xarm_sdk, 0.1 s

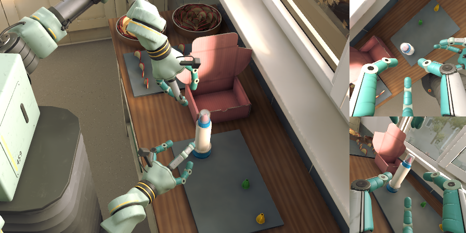R 485 91 909, 57 82 -6, 82 -57 0, 76, tips 0 -46 147, 40 23 147, -39 23 147. L 483 205 1027, 39 -2 -92, 8 -100 6, 50, tips 0 34 146, 28 -17 147, -29 -16 146. Base. Camera 474 -612 1839, -1 67 -74, 100 2 1
right.set_servo_cartesian([484.9, 90.5, 909.2, 176.5, -86.5, 58.7])
right.set_gripper_position(454)
right.move_thumb(0.0, -46.4, 146.5)
right.move_index(39.6, 23.1, 146.5)
right.move_middle(-39.3, 22.9, 146.9)
left.set_servo_cartesian([483.0, 204.6, 1027.3, 176.5, -22.6, 5.9])
left.set_gripper_position(301)
left.move_thumb(0.0, 33.5, 146.2)
left.move_index(28.4, -16.5, 146.5)
left.move_middle(-28.9, -16.4, 146.5)
base.move(0.0, 0.0, 0.0)

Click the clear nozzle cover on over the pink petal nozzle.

right.set_servo_cartesian([485.4, 90.2, 909.0, 177.4, -86.5, 57.8])
right.set_gripper_position(455)
right.move_thumb(0.0, -46.2, 146.5)
right.move_index(39.8, 23.4, 146.6)
right.move_middle(-39.6, 22.9, 146.9)
left.set_servo_cartesian([479.4, 205.3, 1028.9, 176.4, -23.8, 6.0])
left.move_thumb(0.0, 33.4, 146.2)
left.move_index(28.5, -16.8, 146.6)
left.move_middle(-29.6, -16.5, 146.4)
base.move(-0.1, 0.0, 0.0)
